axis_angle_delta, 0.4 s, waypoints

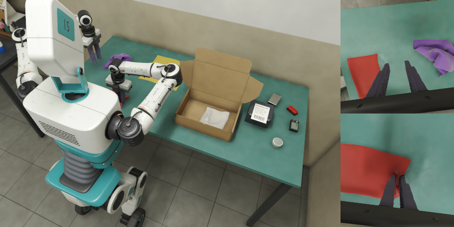R 361 39 14, 0 7 -100, 7 -100 -7, 12. L 496 266 138, 0 0 -100, 100 7 0, 40. Base. Camera -360 -579 1018, 58 25 -77, 40 -91 1

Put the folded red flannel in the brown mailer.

right position: 0.0 0.5 -0.1; rotation: -0.99 0.11 0.09 0.9; gripper: 0.6
left position: 0.0 0.0 0.0
base: 0.0 0.0 0.0
